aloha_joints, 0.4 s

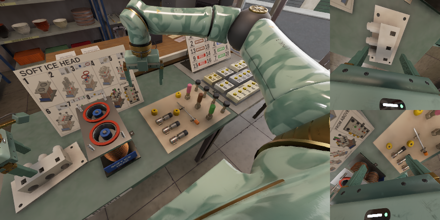R joints 108 38 -95 91 -118 110 43, 537 -201 204, 0 1 -100, -45 -89 -1, 110. L joints 106 49 -108 103 -115 91 -52, 495 247 114, 1 -1 -100, -98 -20 0, 88. Torso joints 293. Base. Camera 149 -42 519, 54 -35 -76, -54 -84 0
[1.857, 0.848, -1.881, 1.802, -2.011, 1.591, -0.904, 0.80, 1.890, 0.668, -1.657, 1.584, -2.061, 1.919, 0.756, 1.00, 0.293, 0.000, 0.000, 0.000]

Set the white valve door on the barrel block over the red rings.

[1.791, 0.840, -1.893, 1.782, -2.037, 1.536, -0.874, 0.80, 1.890, 0.669, -1.657, 1.584, -2.061, 1.919, 0.756, 1.00, 0.293, 0.000, 0.000, 0.000]
